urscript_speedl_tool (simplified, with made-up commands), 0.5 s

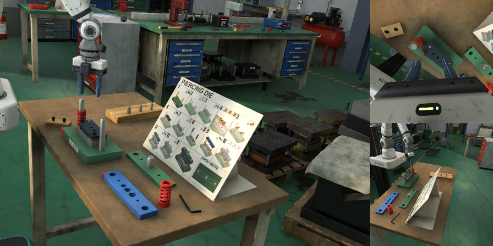R -291 454 1344, 0 100 2, 98 0 -19, 53. Base. Camera 652, 4 37 93, 99 -11 0

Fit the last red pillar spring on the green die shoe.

speedl(in_tool([-0.144, 0.179, -0.042, 0.00, 0.00, 0.00]), a=5)
rq_move(133)
set_base([0.000, 0.000, 0.000])
